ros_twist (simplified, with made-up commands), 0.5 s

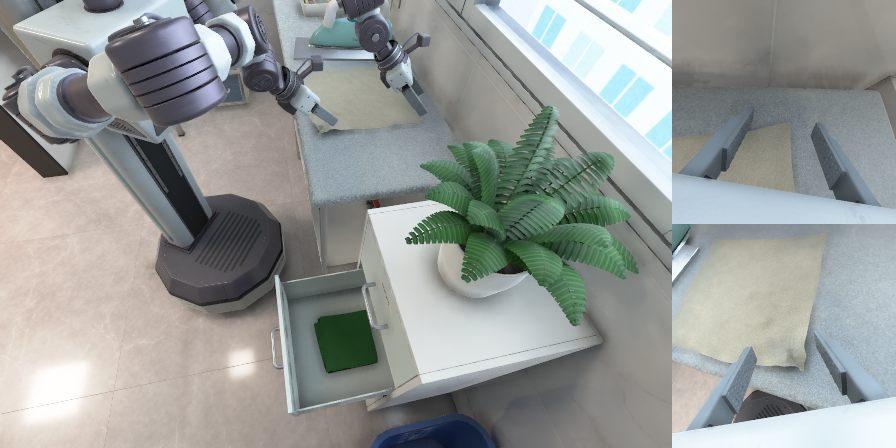R 444 146 458, 37 56 -74, 83 -55 0, 77. L 672 281 459, 64 18 -74, 28 -96 0, 76. Camera 694 -490 962, -17 53 -83, 94 34 2

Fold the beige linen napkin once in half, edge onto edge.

right_twist: {linear: {x: 0.002, y: 0.002, z: -0.016}, angular: {x: 0.00, y: 0.00, z: 0.00}}
right_gripper: {position: 0.054}
left_twist: {linear: {x: 0.002, y: 0.002, z: -0.018}, angular: {x: 0.00, y: 0.00, z: 0.00}}
left_gripper: {position: 0.053}
